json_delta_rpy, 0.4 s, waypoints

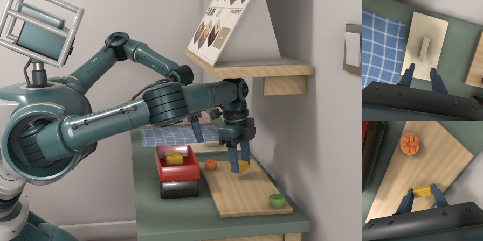R 550 -125 846, 10 0 -100, 75 65 7, 45. L 494 162 850, 25 -1 -97, -5 -100 0, 39. Base. Camera 193 -1305 1281, 16 96 -24, 99 -17 -2

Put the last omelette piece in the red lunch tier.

{"right": {"position": {"x": -56.0, "y": -0.4, "z": 29.6}, "rotation": {"roll": 8.3, "pitch": -18.7, "yaw": -19.1}, "grip": 0.39}, "left": {"position": {"x": -0.2, "y": 0.0, "z": 0.1}}, "base": {"forward": -0.2, "left": 0.0, "turn_left": 0.0}}
